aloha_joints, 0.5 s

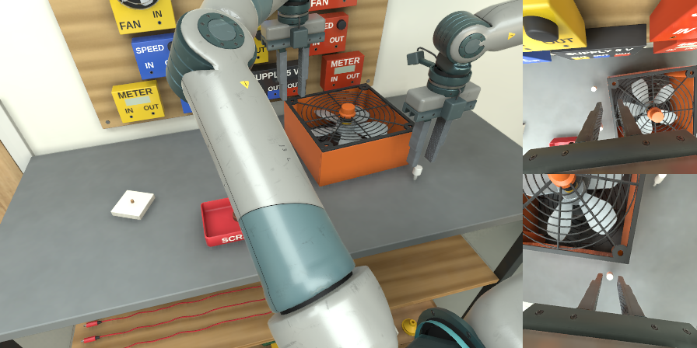R joints 128 29 -111 116 -61 76 -105, 490 -106 66, 0 0 -100, 5 -100 0, 35. L joints 121 15 -111 61 -58 94 -135, 709 121 154, 0 0 -100, 5 -100 0, 35. Torso joints 466. Base. Camera 3 355 546, 74 -15 -66, -24 -97 -5
[2.118, 0.267, -1.940, 1.070, -1.014, 1.649, -2.362, 0.27, 2.229, 0.509, -1.931, 2.025, -1.058, 1.335, -1.839, 0.27, 0.466, 0.000, 0.000, 0.000]

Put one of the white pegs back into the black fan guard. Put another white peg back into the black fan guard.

[2.011, 0.369, -1.971, 1.146, -1.110, 1.538, -2.402, 0.27, 2.230, 0.509, -1.931, 2.027, -1.059, 1.335, -1.838, 0.27, 0.466, 0.000, 0.000, 0.000]
